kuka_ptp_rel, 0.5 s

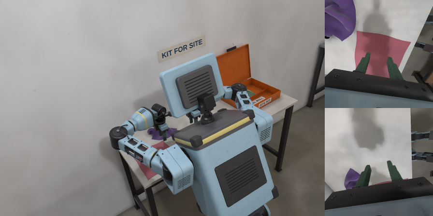R joints 116 36 -83 112 -88 96 -13, 455 -132 137, -1 0 -100, -100 2 1, 46. L joints 127 30 -95 107 -83 88 -15, 465 103 139, 1 1 -100, -100 3 0, 47. Torso joints 400. Base. Camera -685 588 1213, 75 -34 -56, -48 -86 -13

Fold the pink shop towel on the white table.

SET_base({forward -2.5, left 75.5, turn_left -0.05})
